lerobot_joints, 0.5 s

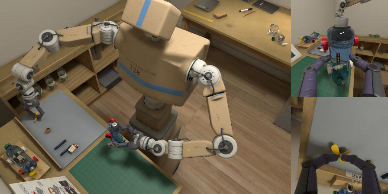R joints 91 50 -112 59 -57 13 -4, 500 -482 27, 23 7 -97, -30 95 0, 5, tips 0 -11 130, 0 11 131. L joints 49 43 -79 108 -13 11 144, 370 5 125, 17 -96 -21, -98 -18 4, 45, tips 0 33 146, 0 -28 146. Torso joints 538. Base. Camera 710 410 1087, -50 -34 -79, -56 83 0
{"right_j1.pos": 91.2, "right_j2.pos": 49.6, "right_j3.pos": -111.9, "right_j4.pos": 58.6, "right_j5.pos": -57.3, "right_j6.pos": 12.5, "right_j7.pos": -3.8, "right_grip.pos": 4, "right_thumb_x.pos": 0.0, "right_thumb_y.pos": -11.0, "right_thumb_z.pos": 129.6, "right_index_x.pos": 0.0, "right_index_y.pos": 10.7, "right_index_z.pos": 130.6, "left_j1.pos": 49.4, "left_j2.pos": 43.3, "left_j3.pos": -78.8, "left_j4.pos": 107.9, "left_j5.pos": -12.8, "left_j6.pos": 10.6, "left_j7.pos": 144.5, "left_grip.pos": 35, "left_thumb_x.pos": 0.0, "left_thumb_y.pos": 33.0, "left_thumb_z.pos": 145.7, "left_index_x.pos": 0.0, "left_index_y.pos": -28.4, "left_index_z.pos": 146.2, "t1.pos": 537.9, "forward.pos": 0.0, "left.pos": 0.0, "turn_left.pos": 0.0}

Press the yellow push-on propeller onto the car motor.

{"right_j1.pos": 91.5, "right_j2.pos": 49.6, "right_j3.pos": -111.9, "right_j4.pos": 58.7, "right_j5.pos": -57.5, "right_j6.pos": 12.5, "right_j7.pos": -3.8, "right_grip.pos": 0, "right_thumb_x.pos": 0.0, "right_thumb_y.pos": -6.9, "right_thumb_z.pos": 127.2, "right_index_x.pos": 0.0, "right_index_y.pos": 2.3, "right_index_z.pos": 126.4, "left_j1.pos": 49.4, "left_j2.pos": 43.2, "left_j3.pos": -78.8, "left_j4.pos": 107.8, "left_j5.pos": -12.8, "left_j6.pos": 10.5, "left_j7.pos": 144.4, "left_grip.pos": 24, "left_thumb_x.pos": 0.0, "left_thumb_y.pos": 16.3, "left_thumb_z.pos": 141.7, "left_index_x.pos": 0.0, "left_index_y.pos": -5.0, "left_index_z.pos": 139.0, "t1.pos": 537.8, "forward.pos": 0.1, "left.pos": 0.1, "turn_left.pos": 0.0}
